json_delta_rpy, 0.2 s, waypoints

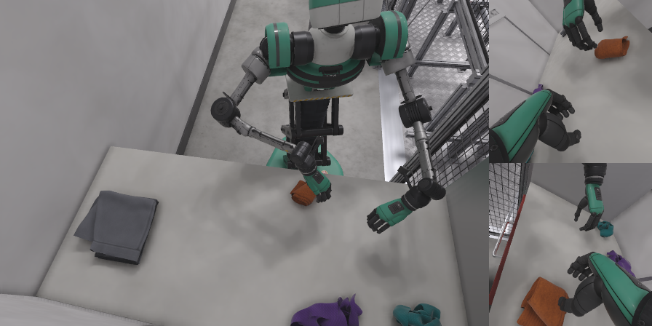R 480 -90 946, -6 -6 -100, 69 72 -9, 49, tips 15 15 124, 21 79 125, 4 79 125, -12 79 122, -27 81 109. L 618 114 930, 12 -3 -99, -23 97 -6, 34, tips 15 -22 124, 21 -71 125, 4 -71 125, -13 -72 122, -28 -74 109. Base. Camera 908 -317 1950, -49 -4 -87, 5 100 -8

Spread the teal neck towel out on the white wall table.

{"right": {"position": {"x": 0.1, "y": 0.3, "z": -0.2}, "rotation": {"roll": 0.3, "pitch": -0.1, "yaw": 0.1}, "grip": 0.50, "thumb": {"thumb_x": -0.2, "thumb_y": -0.4, "thumb_z": 0.1}, "index": {"index_x": 0.0, "index_y": 0.1, "index_z": 0.1}, "middle": {"middle_x": 0.0, "middle_y": -0.1, "middle_z": 0.0}, "ring": {"ring_x": 0.0, "ring_y": 0.1, "ring_z": 0.0}, "little": {"little_x": 0.3, "little_y": -0.5, "little_z": -0.2}}, "left": {"position": {"x": 0.0, "y": 0.2, "z": 0.0}, "grip": 0.35, "thumb": {"thumb_x": 0.0, "thumb_y": -0.1, "thumb_z": 0.0}, "index": {"index_x": 0.3, "index_y": -0.5, "index_z": -0.5}, "middle": {"middle_x": 0.1, "middle_y": -0.9, "middle_z": -0.3}, "ring": {"ring_x": 0.0, "ring_y": -0.1, "ring_z": 0.0}, "little": {"little_x": 0.1, "little_y": -0.1, "little_z": 0.0}}, "base": {"forward": -0.3, "left": -0.1, "turn_left": 0.0}}
